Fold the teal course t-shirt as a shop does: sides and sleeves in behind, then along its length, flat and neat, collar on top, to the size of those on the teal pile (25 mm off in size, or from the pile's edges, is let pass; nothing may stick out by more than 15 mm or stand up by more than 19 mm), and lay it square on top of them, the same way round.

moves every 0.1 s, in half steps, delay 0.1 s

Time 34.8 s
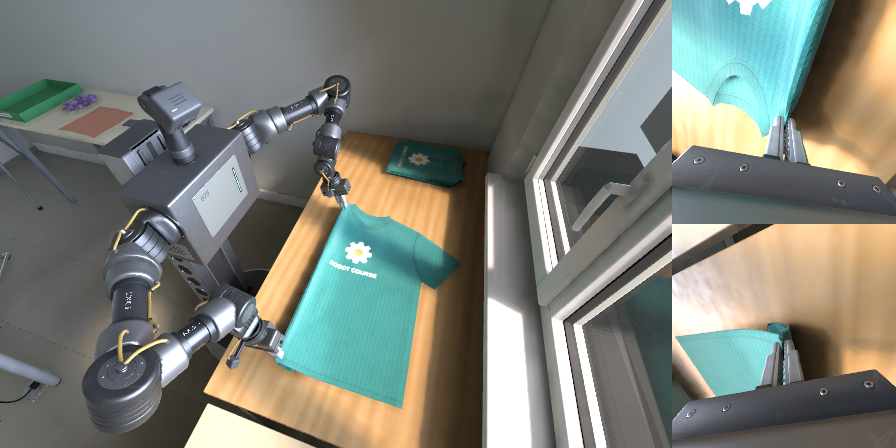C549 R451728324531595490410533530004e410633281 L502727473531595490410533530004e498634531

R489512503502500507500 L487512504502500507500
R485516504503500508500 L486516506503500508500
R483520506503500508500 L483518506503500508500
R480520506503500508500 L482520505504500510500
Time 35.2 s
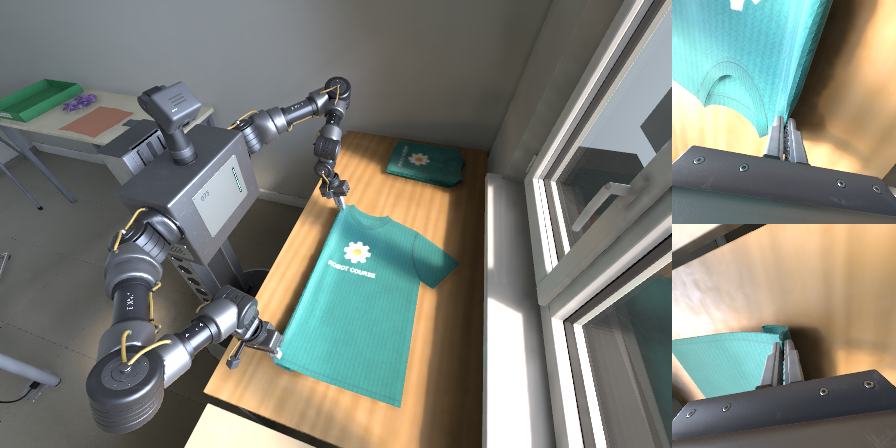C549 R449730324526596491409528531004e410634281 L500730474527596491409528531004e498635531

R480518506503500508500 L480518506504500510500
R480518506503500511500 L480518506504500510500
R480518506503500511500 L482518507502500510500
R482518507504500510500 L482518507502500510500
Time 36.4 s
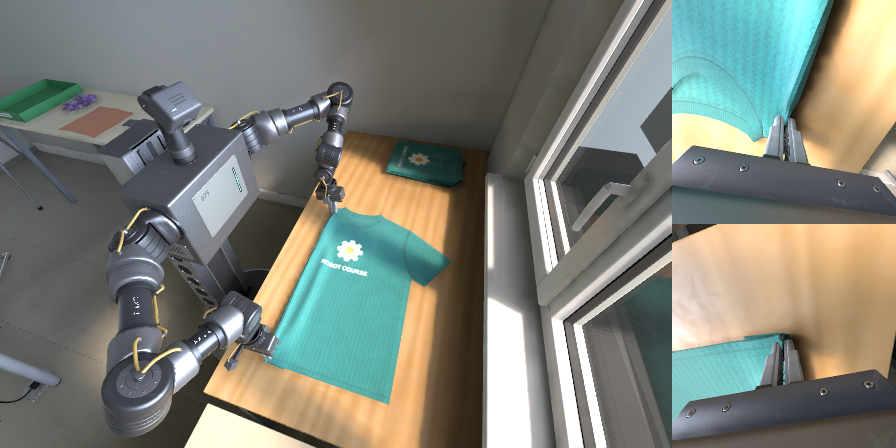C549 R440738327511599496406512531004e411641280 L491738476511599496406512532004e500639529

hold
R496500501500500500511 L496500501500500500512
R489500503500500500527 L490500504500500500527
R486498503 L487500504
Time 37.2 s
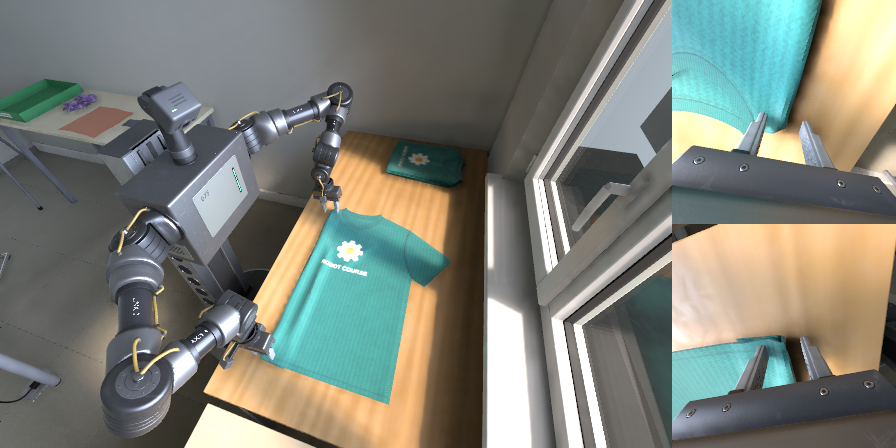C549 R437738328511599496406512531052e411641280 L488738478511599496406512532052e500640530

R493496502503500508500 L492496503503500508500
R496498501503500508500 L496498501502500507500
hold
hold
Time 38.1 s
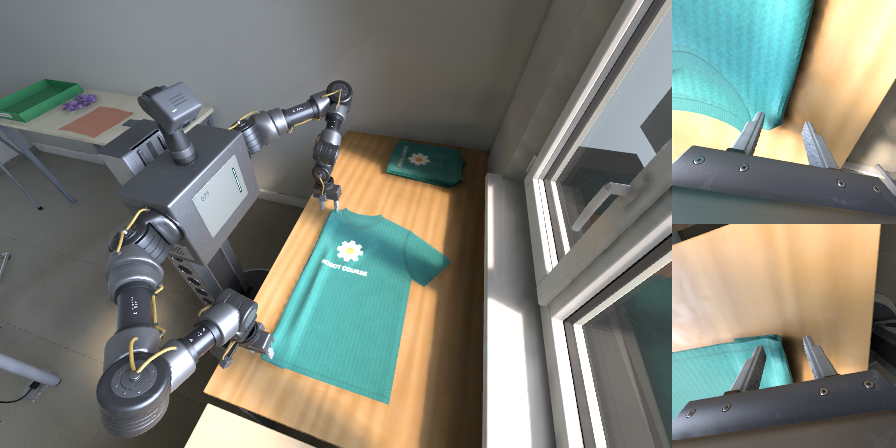C549 R436736329507600498405507532053e411639280 L487736478507600497405507532053e499637530

R525454491 L525454491501500501500
R539460488 L538460487
R556468482500500503500 L555468481
R570474476 L568474476500500503500e500474489
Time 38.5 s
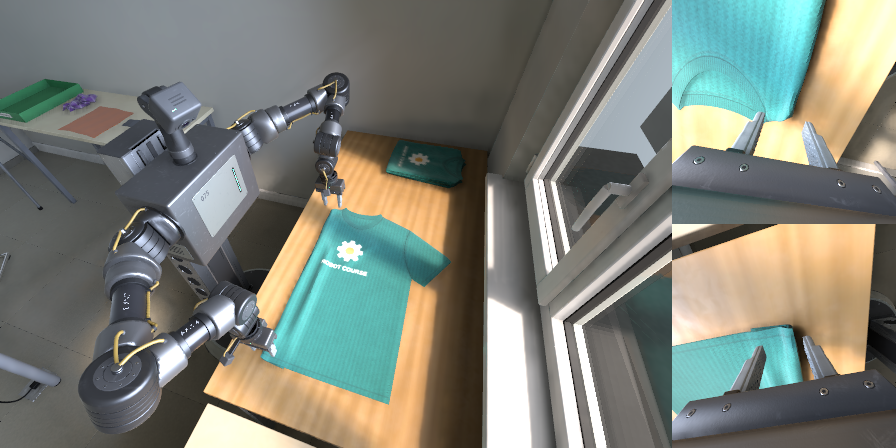C549 R441727327507600498405507532053e409633281 L491727476507600498405507532053e498631531

R579482476500500503500 L576480473500500503500
R580488475501500501500e530486518 L577486472500500503500
R577494475501500501500 L575494475501500501500
R575498475 L573498476501500501500
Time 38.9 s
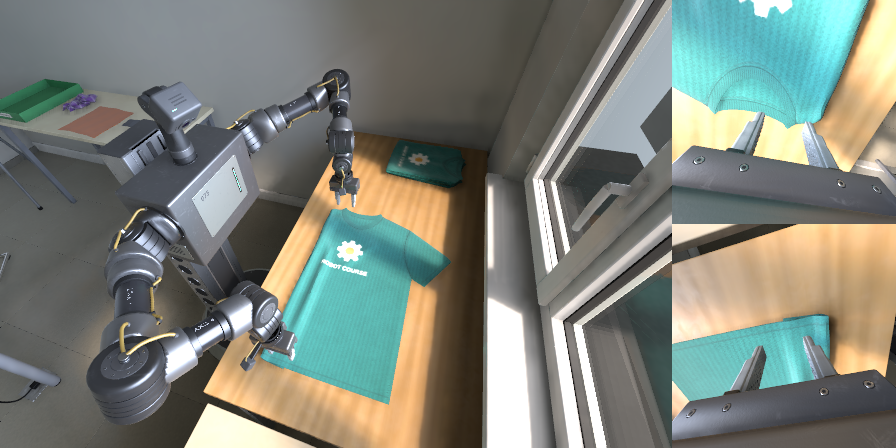C549 R456723322504600499405505532053e414629284 L506723471504600498405505532053e499627527

R573502476500500503500 L570502476
R573502476 L572502475501500501500
R573502476 L572504475
R572504475500500500500 L572504475
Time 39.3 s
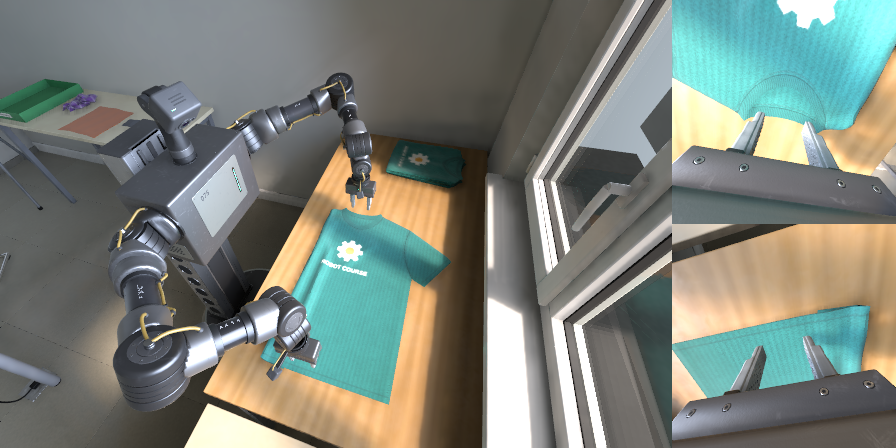C549 R471723317503600499405503531053e422630288 L521723466503600499405503532053e502627519

R572504475501500501500e547502535 L570504476499500501500e513500449
R572504478 L570504476500500503500e515504445
R572506478 L570506476e515510442
R569512478499500501500 L568512476e515516439
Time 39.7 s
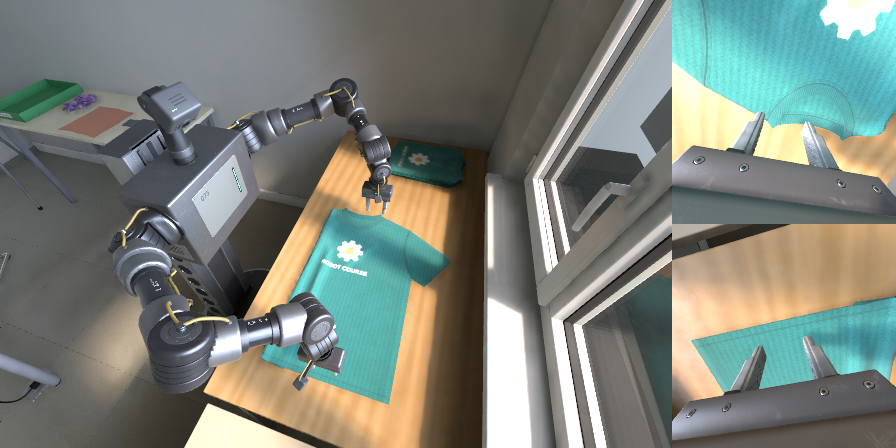C549 R486724313501600500405501531053e431630295 L536723461501600499405501532053e505628509

R562516479 L559514479500500500500
R552516484 L549514481
R537512488500500500500 L535512487
R524506493 L521508493
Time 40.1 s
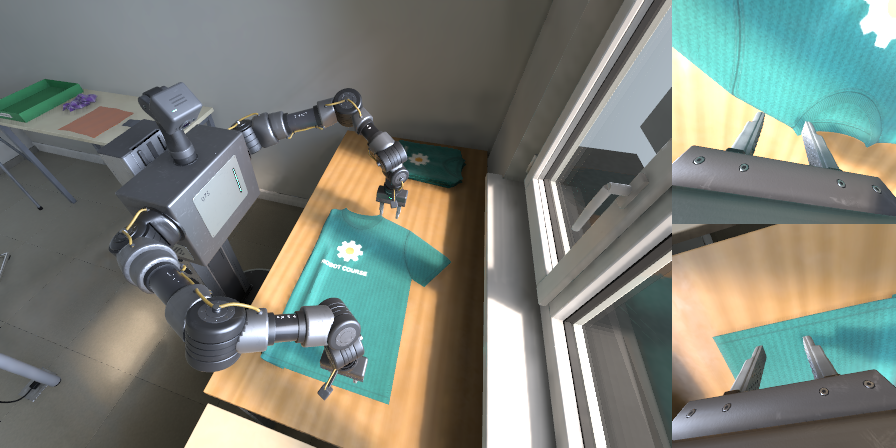C549 R499727308500600500405500531053e441634304 L548726457500600500405500532053e508632498

L510504498
hold
hold
hold
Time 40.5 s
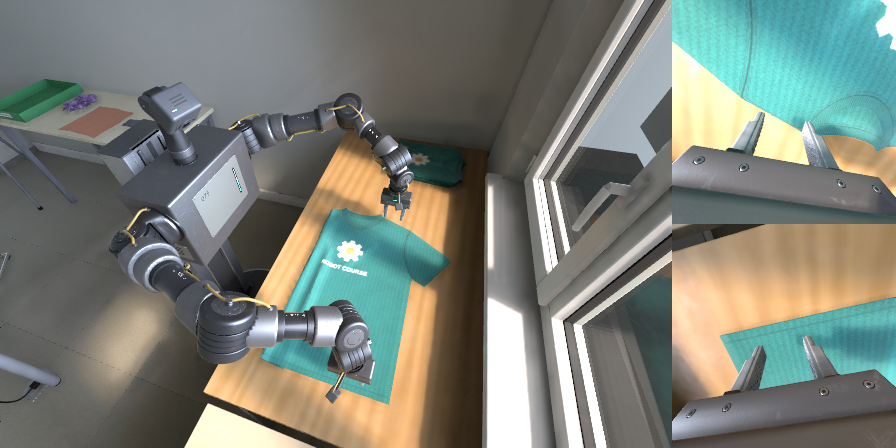C549 R502727308500600500405500531053e444636307 L551727456500600500405500532053e508633494

hold
R501512499 L500510500501500501500
R500522500 L500522500
R499534499 L500534500
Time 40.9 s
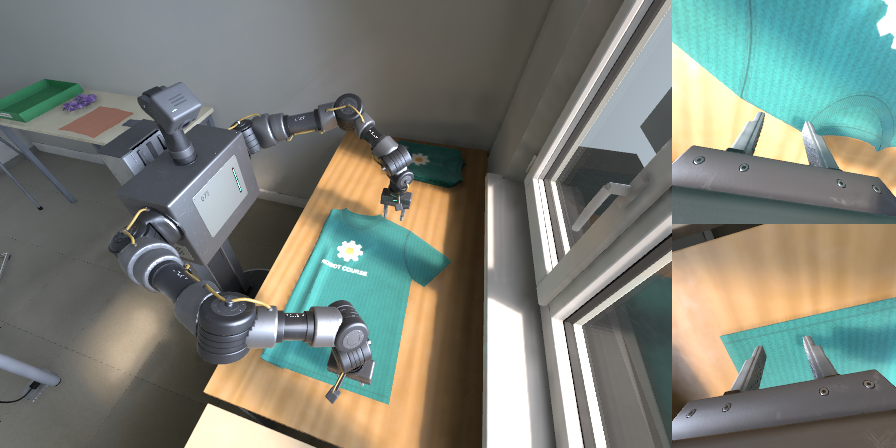C549 R502729307500600500405500531053e444636307 L551729456500600500405500532053e508634494

R499538499 L501538501
R499538499 L499538501
R500532500 L500532500
R500528500 L500526500
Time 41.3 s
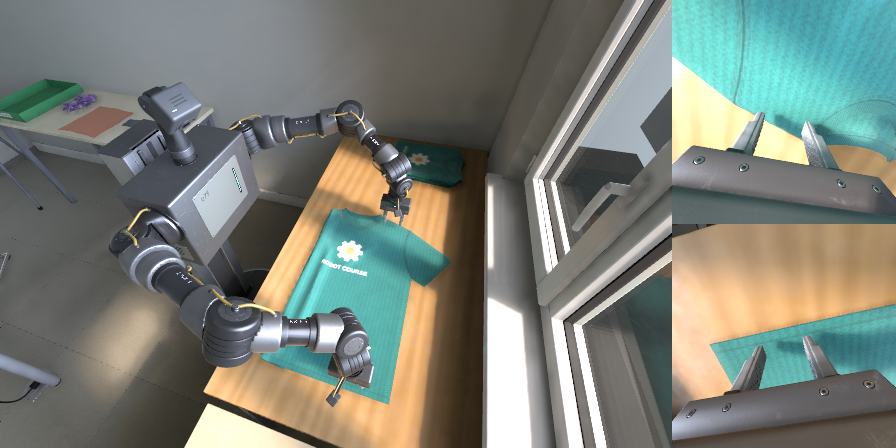C549 R502736307500600500405500531053e445641307 L551736456500600500405500532053e509639493

R500522500 L500522500
R500516500 L499518501
R500510500 L500510500
R500506500 L500506500
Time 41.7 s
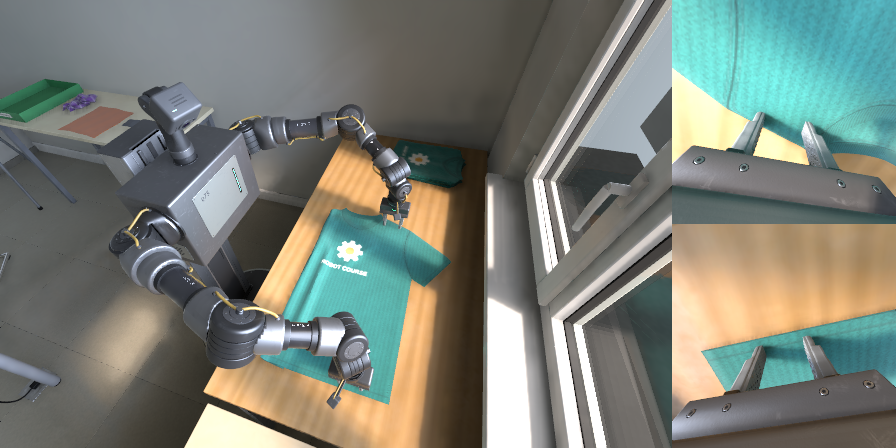C549 R502740307500600500405500531053e446645307 L551740456500600500405500532053e510642492

R500506500 L500504500
hold
hold
R497506500500500500496 L499504501500498500496
R496504501500500500491 L496504501500498500490
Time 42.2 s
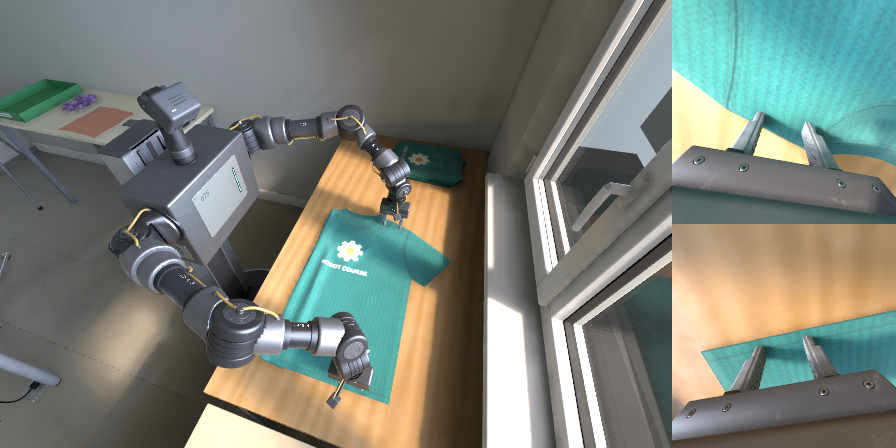C549 R502741307500600500405500532053e446645307 L551741456500600500405500532053e510643492

R494504503 L494504503500500500500
R494506503500500500490 L496504501500500500497
R494506500500500500496 L494504503
R493504502501500501493 L494504503500500500495
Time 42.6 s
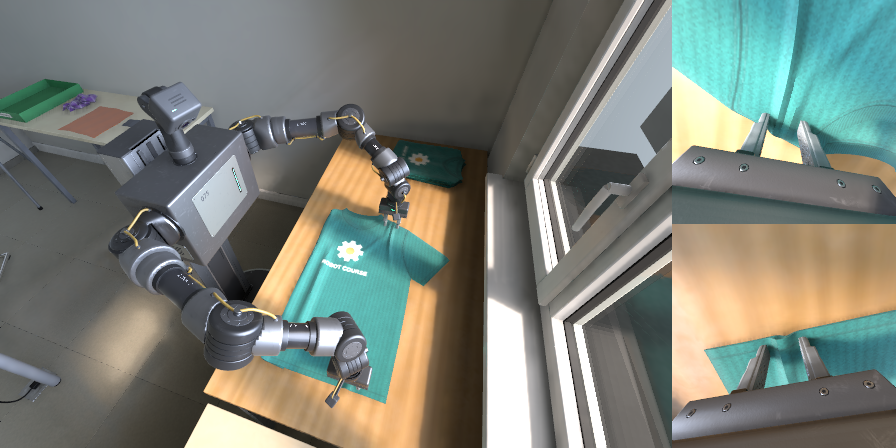C549 R501741308501600500405501531040e445645307 L550741456500600500405500531040e510642493

L494504503
R496506501500500500496 L496504501500500500496
R493506502 L494504503
R493504502500500500496 L494504503501500501496
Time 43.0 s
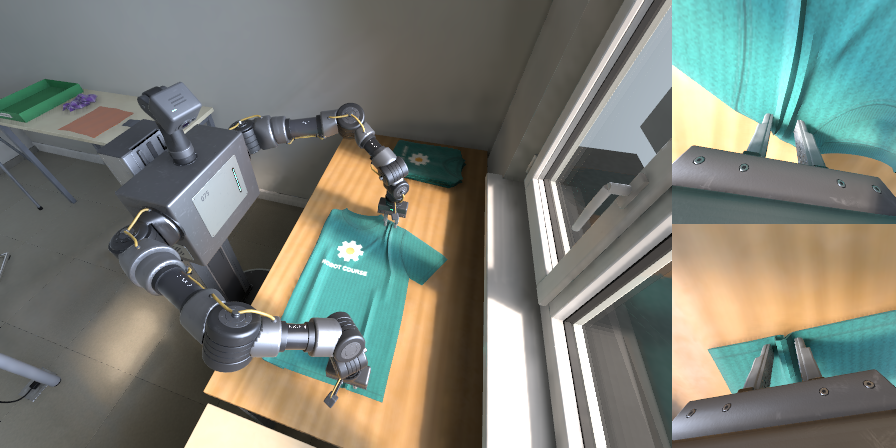C549 R500741308501600500405501531031e444645306 L549741457500600500405501531031e509642495

R493504502 L494504503
R494506500501500501495 L496504501500500500495
R493506502 L494504503
R493504502499500501496 L494504503500500500496
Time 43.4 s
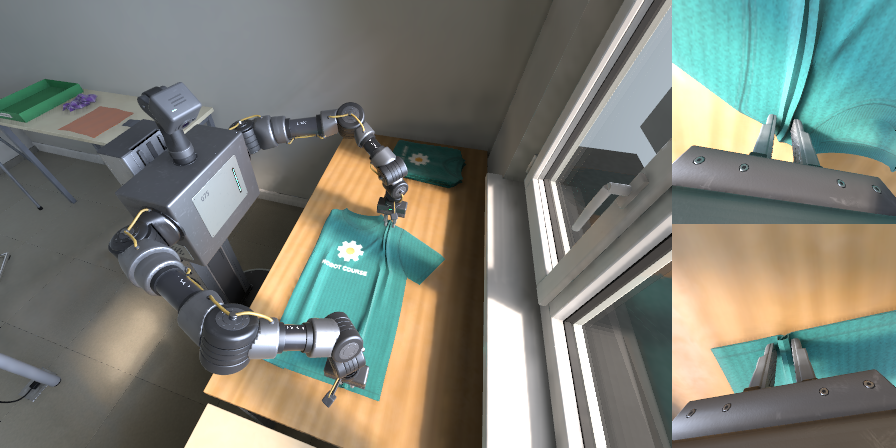C549 R499741308501600500405500531022e443644305 L548741457500600500405501532022e509642495

R493504502 L494504503
R496506501500500500495 L494504503501500501495
R493504502 L494504503
R493504502501502501495 L494504503500500500496
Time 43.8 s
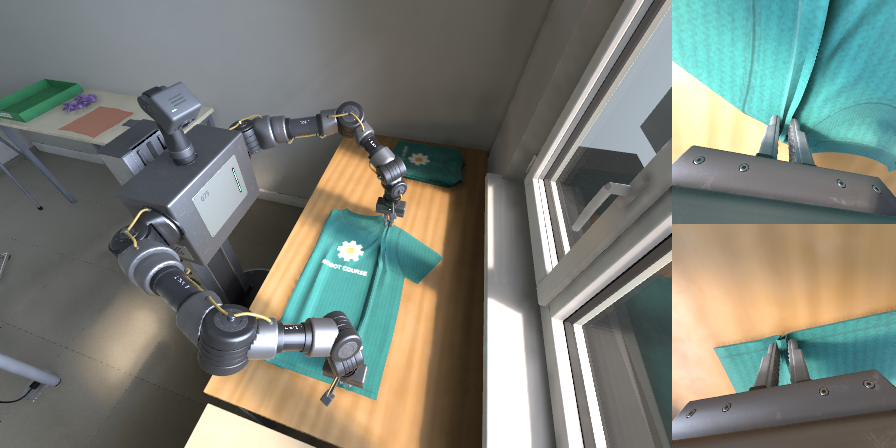C549 R498741308501600500405501531014e443644304 L547741457500600500405500531013e509642496

R493506502 L493504502
R494506503500500500495 L494504503500500500495
R493504502 L494504503501500501495
R494506500 L494504503
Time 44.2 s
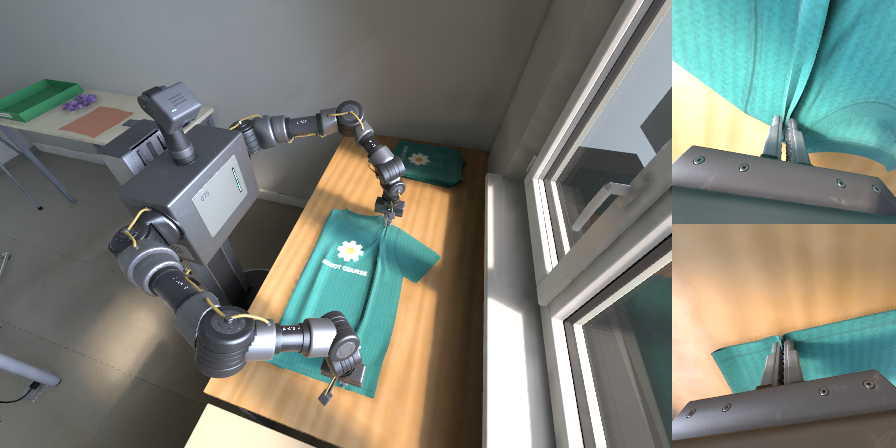C549 R497741309501600500405501532004e442644303 L546741458501600500405501531007e509642498

hold
R497504500
hold
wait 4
R497502500 L496500501
